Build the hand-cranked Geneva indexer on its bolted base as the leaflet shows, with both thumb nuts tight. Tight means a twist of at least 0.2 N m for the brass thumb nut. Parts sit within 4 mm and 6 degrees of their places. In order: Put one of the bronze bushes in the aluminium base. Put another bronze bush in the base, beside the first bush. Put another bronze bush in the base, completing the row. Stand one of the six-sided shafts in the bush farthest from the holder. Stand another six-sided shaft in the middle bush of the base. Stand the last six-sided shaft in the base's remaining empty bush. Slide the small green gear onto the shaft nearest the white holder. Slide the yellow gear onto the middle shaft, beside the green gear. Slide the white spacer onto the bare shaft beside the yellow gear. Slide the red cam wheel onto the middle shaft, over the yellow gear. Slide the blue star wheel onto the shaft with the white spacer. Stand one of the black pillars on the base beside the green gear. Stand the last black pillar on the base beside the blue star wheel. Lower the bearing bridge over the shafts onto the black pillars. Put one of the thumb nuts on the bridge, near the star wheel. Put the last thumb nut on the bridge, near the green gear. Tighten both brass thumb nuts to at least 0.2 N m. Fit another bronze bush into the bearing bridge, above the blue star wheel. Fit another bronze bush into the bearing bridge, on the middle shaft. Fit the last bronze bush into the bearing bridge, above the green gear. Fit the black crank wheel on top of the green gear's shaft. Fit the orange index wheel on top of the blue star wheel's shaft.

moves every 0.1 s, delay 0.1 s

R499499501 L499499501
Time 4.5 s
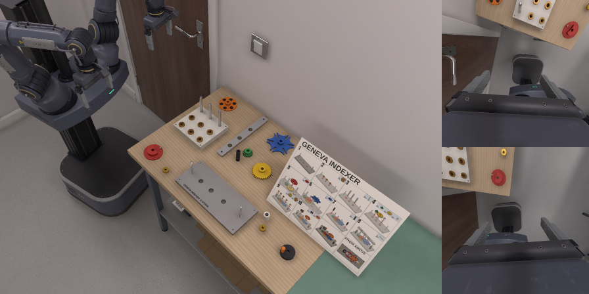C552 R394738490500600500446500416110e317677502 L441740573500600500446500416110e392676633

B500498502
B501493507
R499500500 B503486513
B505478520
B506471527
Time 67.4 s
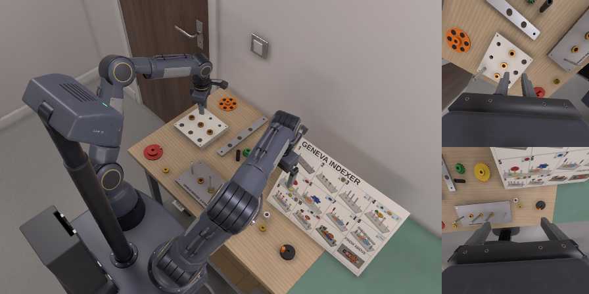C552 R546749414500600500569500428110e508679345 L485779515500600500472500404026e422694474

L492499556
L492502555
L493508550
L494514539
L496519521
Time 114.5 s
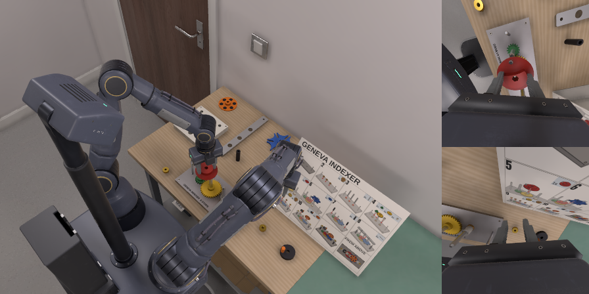C552 R555791422500600500590500456032e524690364 L491788444499600500591501542049e430681448

L503509497500500499500
L499510500
L498509500
L499505500
hold
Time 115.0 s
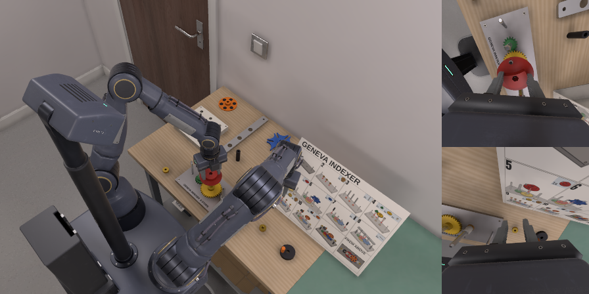C552 R555791422500600500590500456032e524690364 L494793442500600500591500542049e435683448

hold
hold
L499512500
L499526500
L498534500e523513506
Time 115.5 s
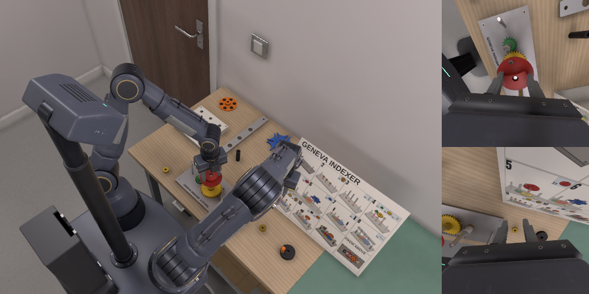C552 R555791422500600500590500456032e524690364 L494797442500600500591500542049e436683448

L499530499e521513505
L499524499e517510503
L499517500e512508501
L498508500e506504501
Le502501501
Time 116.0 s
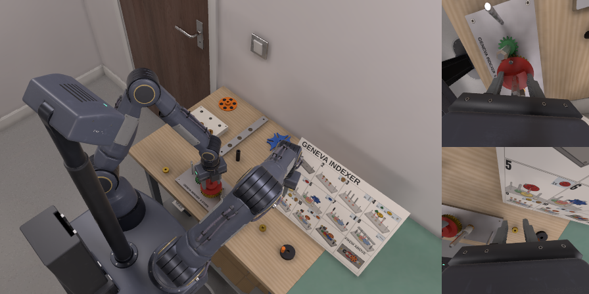C552 R555791422500600500590500456032e524690364 L494810442500600500591500542049e446689449

hold
hold
L499500500500500500510
L499499500500500500509
hold
hold
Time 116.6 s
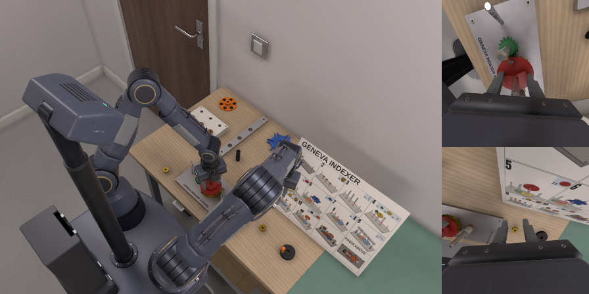C552 R555791422500600500590500456032e524690364 L494810442500600500591500542053e446689450

hold
hold
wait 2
R496493514502500499510 L499487499
R493488530504500497500 L499474499
R490490545507500496500 L500459501
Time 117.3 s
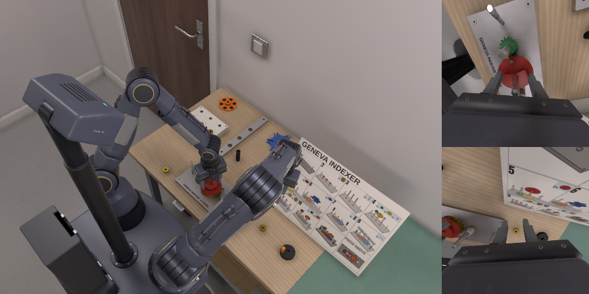C552 R554789426501600502590500456032e524690364 L494806442500600500591500542058e445688449

R490496552508500496500 L500453506500501500500
R491499555509500496500 L502458518500506500500
R492499556509500496500 L503470532500512500500
R496499556510500496500 L504485546500516500500
R500498557510500495500 L505495555500519500500
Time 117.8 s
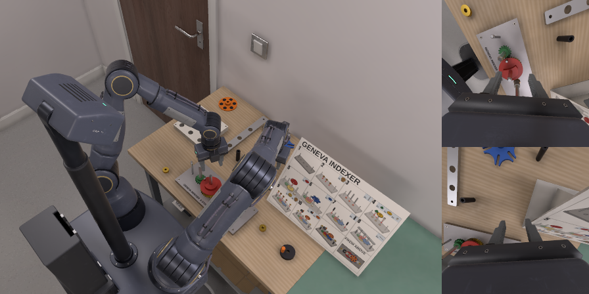C552 R550788453508598516590500456042e522693377 L495787451500600500595500531058e432682451

R507498555510500495500 L505500557500519500500
R512498555510500495500 L506500557501520500500
R518499553510500495500 L506499557501520500500e503519527
R523499551509500495500 L506499557501520500500
R526501550510500495500 L506500558500520500500
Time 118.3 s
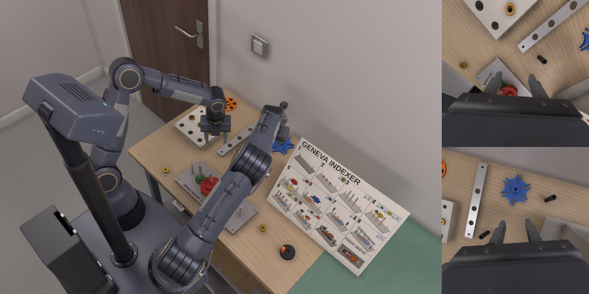C552 R556788482516594532590500456042e522704392 L499787481500600500600500497058e432689463

R527506548510500496500 L506500557500520500500
R524519540509500496500 L506500554500519500500
R520532532507500497500 L505501551501518500500
R513541519504500498500 L504507535501512500500
R507544509 L502511518501507499500
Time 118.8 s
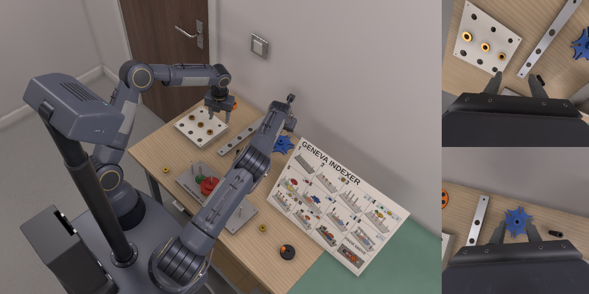C552 R568797503521587544590500456042e524725406 L502788509500600500593500464058e435701475

R503537501 L501508505
R501525498
R500511498 L500499499
hold
hold
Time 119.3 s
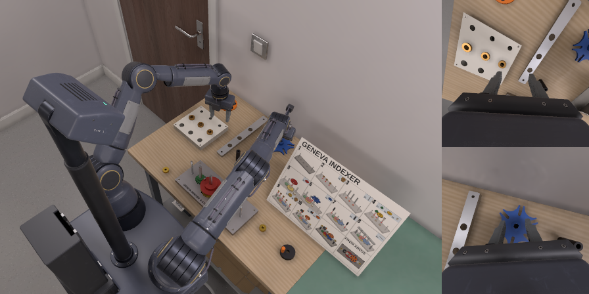C552 R569811505522587544590500456042e525736410 L503791512501600500592500461058e437705478

hold
hold
hold
R499499498 L500499498
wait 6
R500510498
R500520498
R500523498
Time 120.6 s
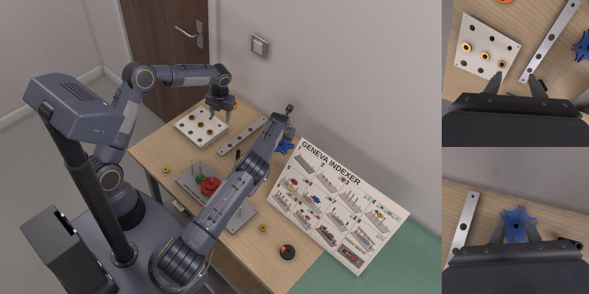C552 R569812505522587544590500456042e526737410 L503791512501600500592500461058e437705478

R500515499501500499460
R499508499500500499460
R499503499500500500460
R500500499500500500466
R500500498
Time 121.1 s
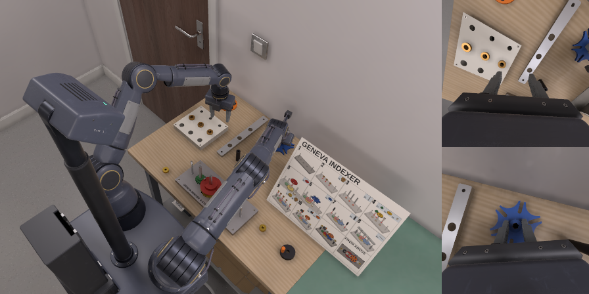C552 R569820505522587544590500456027e526741411 L503791512501600500592500461058e437705478

hold
hold
hold
R494488493500497500500
R488476486500493500500
R479469475501488500500e514455472
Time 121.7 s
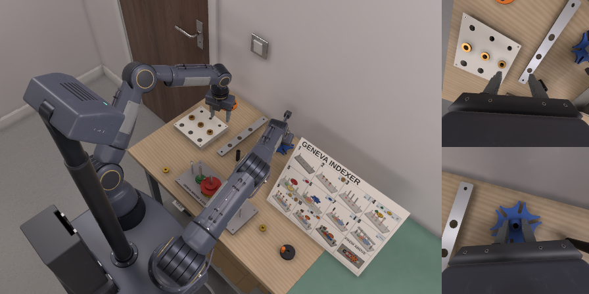C552 R568817503521587545591499458026e526739410 L503791512501600500592500461058e437705478

R470474465500483500500
R465476460500480500500
R464476459500479500500
R464477459500480501500
R464477459499480501500
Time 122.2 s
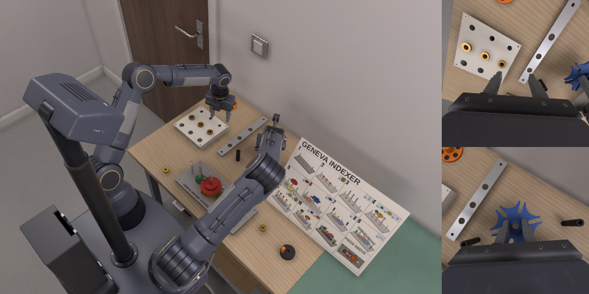C552 R552804485507586550599499489026e532715392 L503791512501600500592500461058e437705478

R464477459499480500500
R464476458500479500500
R464477458500479501500
R464477458500479501500
R464477458500479500500
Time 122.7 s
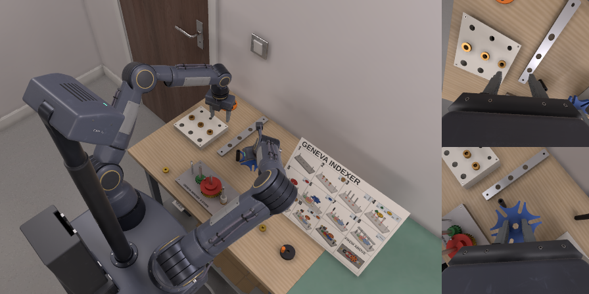C552 R533793464488587549597499525026e535703370 L503791512501600500592500461058e437705478

R465477458500479500500
R467479461499481500500
R471484465499483501500
R481496478500489501500
R493507492
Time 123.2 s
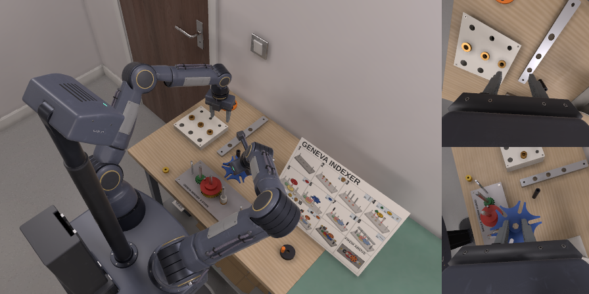C552 R517783444474587542584499554026e534696351 L503791512501600500592500461058e437705478

R498508500
hold
hold
hold
hold
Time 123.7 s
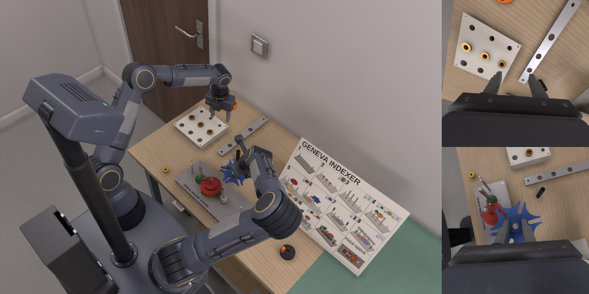C552 R516786444473587542583499556026e535697351 L503791512501600500592500461058e437705478

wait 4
R500500500
hold
hold
hold
R490499488
R481499477
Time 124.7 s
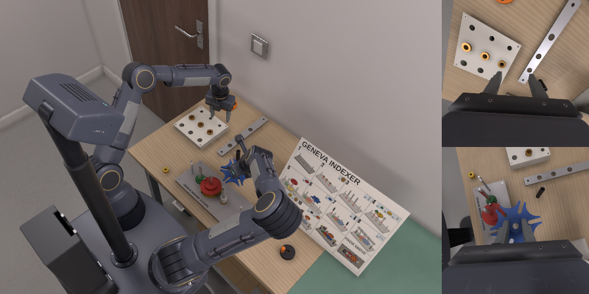C552 R516786444473587542583499556026e535697351 L503791512501600500592500461058e437705478

R476498471
R477499471
R483502478
R489505485
R494507493
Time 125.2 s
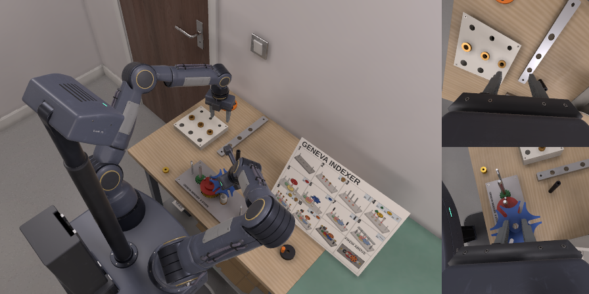C552 R506786432473587542583499556026e528691343 L503791512501600500592500461058e437705478

R497509497
R498509499
R500509499
R500505499
hold
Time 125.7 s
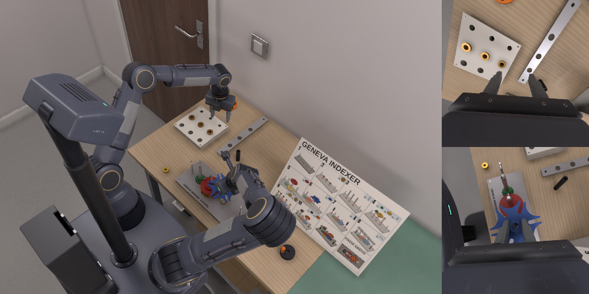C552 R505791430473587542583499556026e530692344 L503791512501600500592500461058e437705478

hold
hold
R500512499
R500523499
R500527499
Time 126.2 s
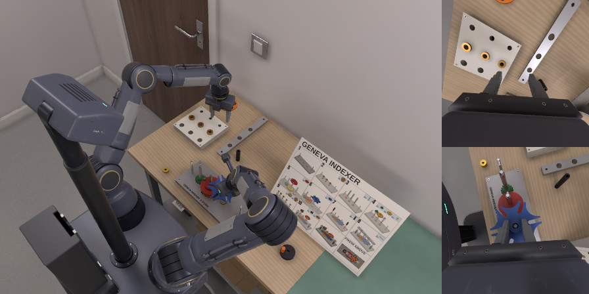C552 R505795430473587542583499556026e531693345 L503791512501600500592500461058e437705478

R500524499
R499517499
R499510499
hold
hold
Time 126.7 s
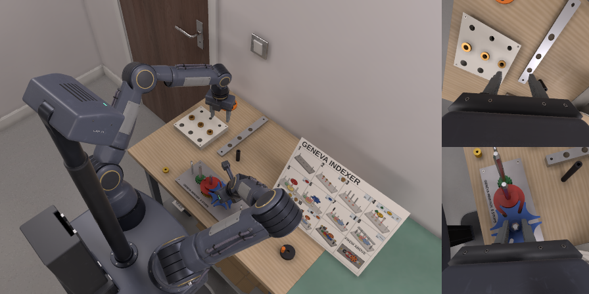C552 R505805430473587542583499556026e535698352 L503791512501600500592500461058e437705478

hold
R499503499
R499507499
hold
R500501500
hold
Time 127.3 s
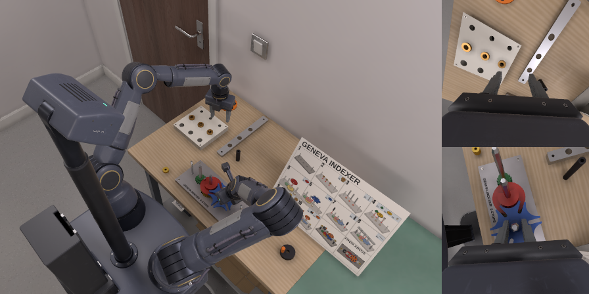C552 R505807430473587542583500556026e536699354 L503791512501600500592500461058e437705478

hold
R499499500500500500510
hold
hold
hold
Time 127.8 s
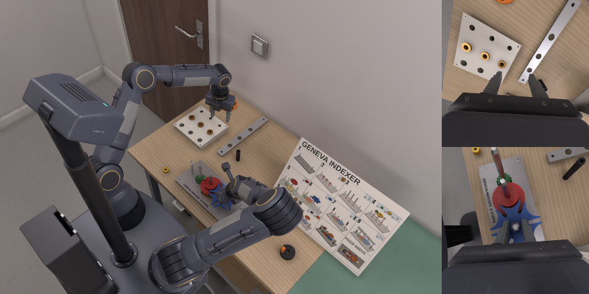C552 R505807430473587542583499556030e536699354 L503791512501600500592500461058e437705478

hold
hold
R499488499 L489499510
R499474499 L477499522
R499459500 L468499530
R500452503e485485474 L467499532
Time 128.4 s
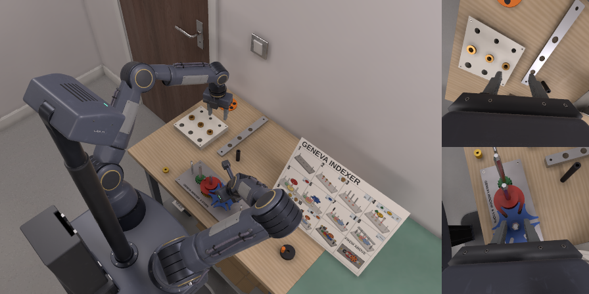C552 R505802430473587542583499556036e534696350 L499791516500600500592500461058e434705479

R504454514497500498500e487488491 L468500531
R508462527493500496496 L470500529
R511477541490500493500 L477500522
R512492549488500492500 L484499514
R514500553487500491500 L492499507
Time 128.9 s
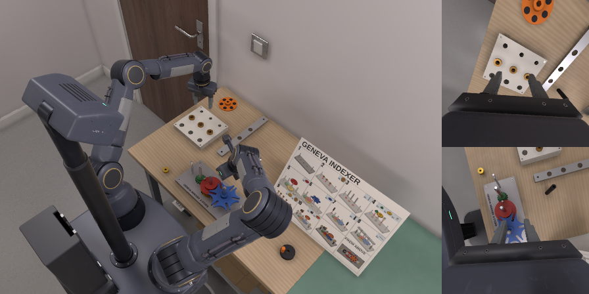C552 R508782440478591534583500556036e528691351 L484791531501600500592499461058e427706484

R515501552488500491500
R515501551488500491500
R515502552488500490500
R514510550487500490500
R513519544488500491500
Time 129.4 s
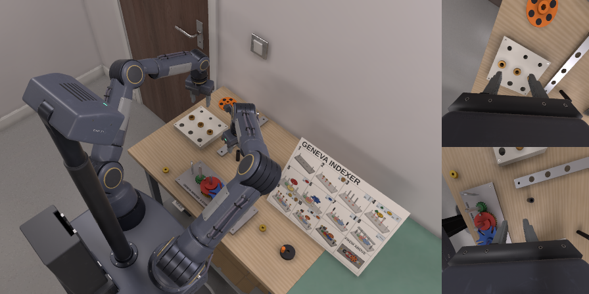C552 R516782468492599512583500556032e526701385 L482791533501600500592500461058e426706484

R510534530492500494500
R506543517
R503539506
R501528501
R500514499
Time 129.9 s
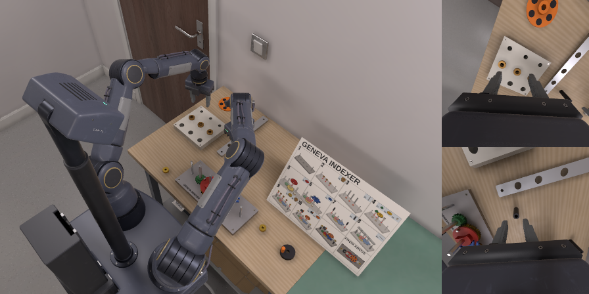C552 R521798482500600499583501556032e519718407 L482791534501600500592500461058e426706484

hold
hold
hold
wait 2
R501499498
hold
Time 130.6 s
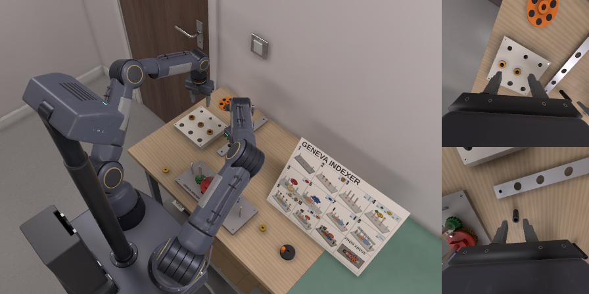C552 R521802482500600500583500556032e520720407 L482791534501600500592500461058e426706484

hold
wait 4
R500509498
R501518497
R501523497e505513503
R501521498e505513503
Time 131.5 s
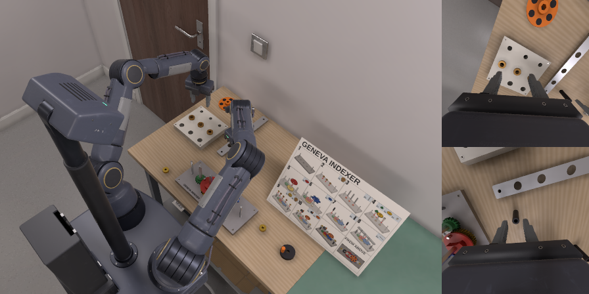C552 R521806482500600500583500556032e520721408 L482791533501600500592500461058e426706484

R500518498e503511503
R500513499501501500468e501508503
R500507499e501506503
R500503499
hold
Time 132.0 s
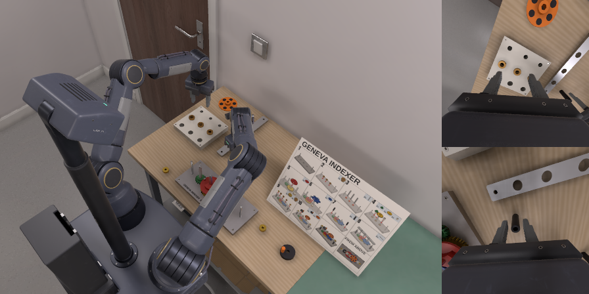C552 R521814482500600500583500555032e522725409 L482791533501600500592500461058e426707484

hold
hold
hold
hold
R494486496
R486472492
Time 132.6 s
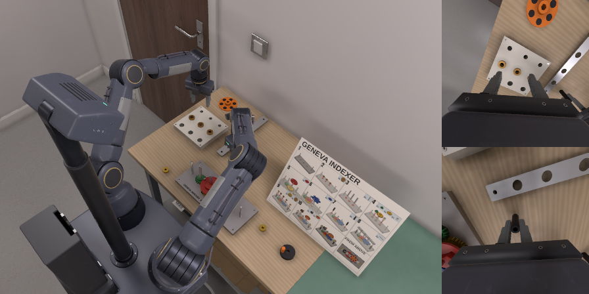C552 R521814482500600500583500555017e522726409 L482791534501600500592500461058e426706484

R473463487
R462465482
R456465480
R455465479
R456465479
